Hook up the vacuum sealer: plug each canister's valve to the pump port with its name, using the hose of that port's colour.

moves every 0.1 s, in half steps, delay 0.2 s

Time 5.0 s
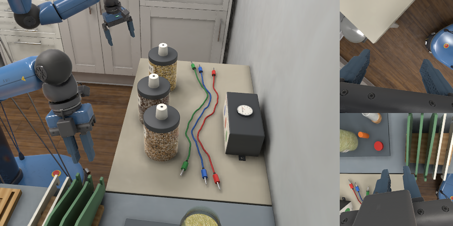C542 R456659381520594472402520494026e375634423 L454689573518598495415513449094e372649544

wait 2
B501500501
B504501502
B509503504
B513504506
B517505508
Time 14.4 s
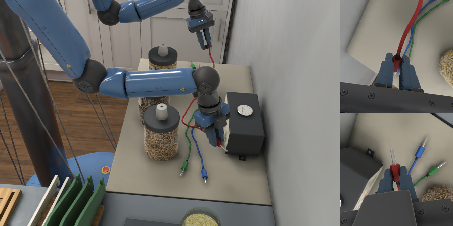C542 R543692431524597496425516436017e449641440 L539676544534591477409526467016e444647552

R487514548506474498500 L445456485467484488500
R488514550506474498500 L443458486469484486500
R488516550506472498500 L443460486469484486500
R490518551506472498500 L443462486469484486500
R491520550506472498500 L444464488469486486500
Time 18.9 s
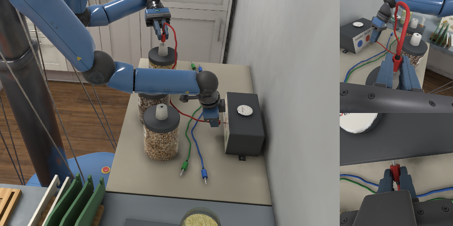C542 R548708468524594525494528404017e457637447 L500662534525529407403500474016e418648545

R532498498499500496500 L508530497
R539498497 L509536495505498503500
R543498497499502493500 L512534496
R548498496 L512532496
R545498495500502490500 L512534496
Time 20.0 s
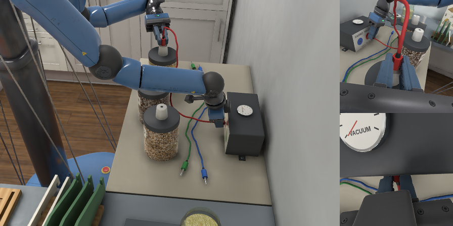C542 R552708468524593526495528404017e463634447 L500667534525527407403500474016e419648545

L513512500
L513510500
L513508500
L513508500502498503500
hold
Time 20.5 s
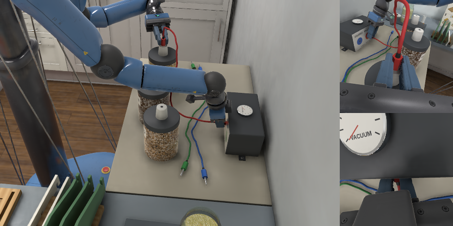C542 R553708468523594526495528404017e464633447 L500667533525528407403500474016e419649545

hold
R528496496498502491500 L508506501
R514498499498502494500 L506502501501500502500
R504500499500502497500 L503500500
R498500501 L501498502
R497500500 L498498501
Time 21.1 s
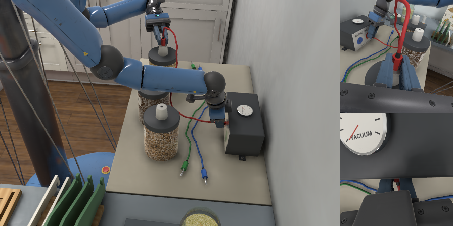C542 R553708468524594526494528404017e462635447 L500667534525528407403499474016e419648545

hold
R497500500500500500500
hold
R497500500
R497500500500500500513 L501498502500500500513
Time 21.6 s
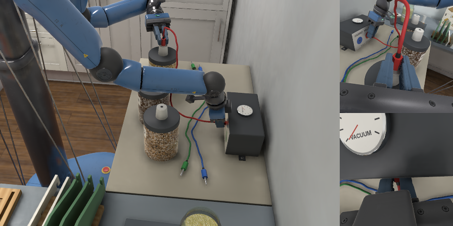C542 R553708468524594526494528404017e461635447 L500667533525528407403499474016e418648544

hold
hold
hold
hold
hold
hold
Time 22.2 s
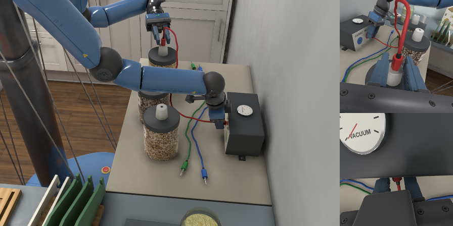C542 R552708468524594526494528404030e461635447 L500666534525528407403499474029e418648544

R499494498 L498500504
R495484497500502500500 L496498511502498499500
R490472490498506501500 L496496521506496498500
R483466485500510503500 L497494528510496500500
R470466478502520506500 L503498533517494499500
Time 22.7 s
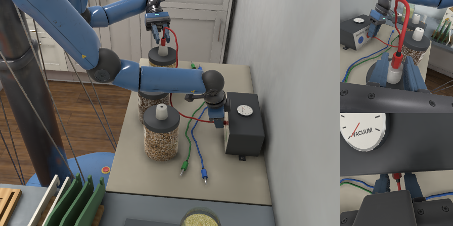C542 R551704466524594525491527404030e458636447 L499666537527531409404501472029e418648544

R459470471502528509500 L514504534524490499500
R457478465499534508500 L526508533529488498500
R462488464499536506500 L536514530529490498500
R472494464499536506500 L546518530529492498500
R484496464497536505520 L554522529529490498500
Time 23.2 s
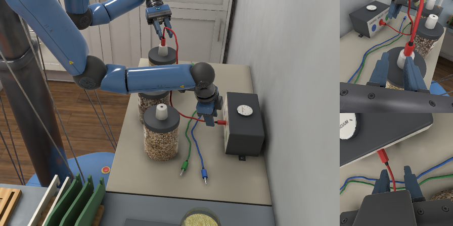C542 R541698458525595518462527411030e447642445 L506668546535551421407510465029e421649545

R494498464497536505500 L557526527528490501500
R502500463498536504500 L555528525530492502500
R507500464498536504500 L550528522530494502500
R510502464497536505500 L540530519529496505496
R508502465497536505500 L534530517529496505500
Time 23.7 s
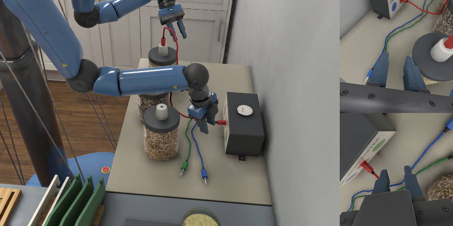C542 R540698449525596508436523427045e445643444 L519675552539569439409518463029e427649550

R504502466497536505500 L527528515531496506500
R501502466497536505500 L521528514529498508500
R500502467497536505500 L516530513529500508500
R497502467498536507500 L517532515529500511500
R495504468496536508500 L517530515529500511500
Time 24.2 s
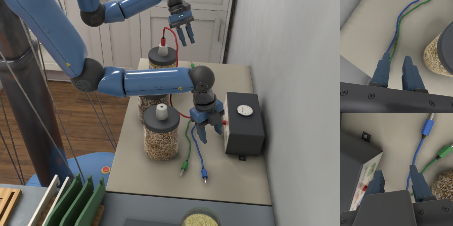C542 R541698439521598497413517453050e449641443 L527683556535585461408522467025e432649552

R495506468496536508500 L515530516527500512500
R495504468496536508500 L514530517528502513500
R491506469496536508500 L512532519527502515500
R489506473496536508500 L511530517527502515500
R483506475496536508500 L508530517525502516500
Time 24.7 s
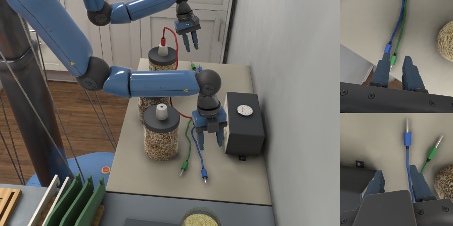C542 R539700430510599488401509486050e454639441 L531692561523596485405519474025e440648553

R477508480496536508500 L507530515525504516500
R468510485496534508500 L506530513525504516500
R459512489496534508500 L504530515524502517500
R455514495495536507500 L503528513522502518500
R455516497495534507500 L500528510521502517500
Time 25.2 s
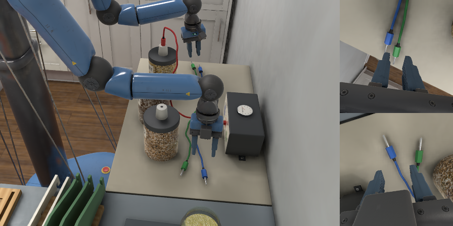C542 R531703425497598483403501523050e454639441 L533702566506599511402508480025e449646552

R466518499495528504500 L501524507517502512500
R476518501494524502500 L499518506513502510500
R487514500496518501500 L498512504508500507500
R494510499498510501500 L498508501505500503500
hold
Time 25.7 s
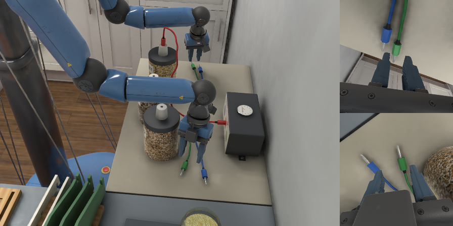C542 R524707425490598480410500544050e450640441 L533707567496597523402501482025e455644551

hold
hold
hold
R498510501 L499510498
R498520501 L499520498
R497526500 L499528498
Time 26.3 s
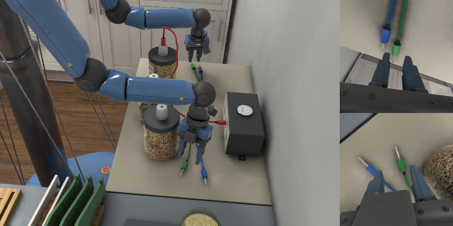C542 R524709425489597480411499545050e451640441 L533708567496597524402500482025e456644551

R499530498 L499530498
R499530498 L500530497
R498526501 L499526498
R498520501 L499520498
R500514500 L497520500
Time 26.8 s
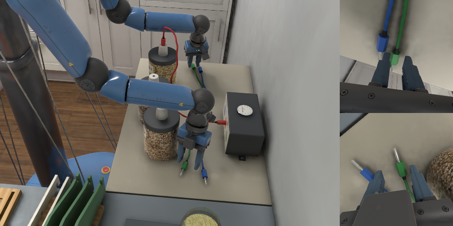C542 R523716425489597480411499545050e452640441 L533715567496597524402500482025e457644551

R503508500 L500520500
hold
hold
R501502502500498500460 L503502500500500500474
R501502502500498500460
